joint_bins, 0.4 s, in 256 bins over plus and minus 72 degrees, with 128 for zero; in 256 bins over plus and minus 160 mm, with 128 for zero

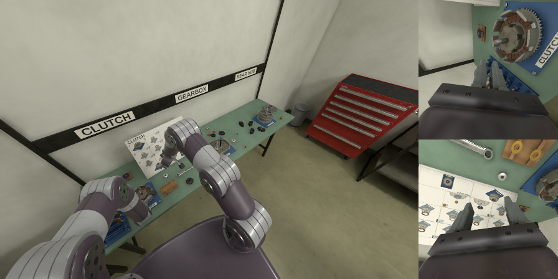R joints -15 50 10 91 -16 1 -9, 584 -48 171, 44 11 -89, -60 78 -20, 69. L joints -14 26 73 82 34 -57 81, 476 192 128, 78 29 -56, -58 -3 -81, 13. Torso joints 827. Base. Camera 15 -37 896, 61 -32 -72, -47 -88 0

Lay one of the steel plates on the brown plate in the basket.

128 128 128 128 128 128 128 187 137 131 103 134 154 162 89 44 128 128 128 128
